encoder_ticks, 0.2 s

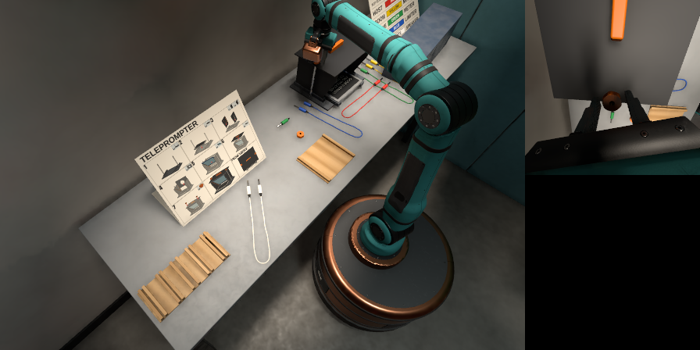R joints 29 3 91 0 85 -125, 615 -302 211, 0 0 -100, -99 -11 0, 44. Base. Camera 216 742 1058, 29 -46 -84, -85 -53 0
2374,2083,3083,2049,3021,625,44,0,0,2048

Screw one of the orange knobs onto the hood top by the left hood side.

2375,2083,3083,2051,3022,421,44,0,0,2048
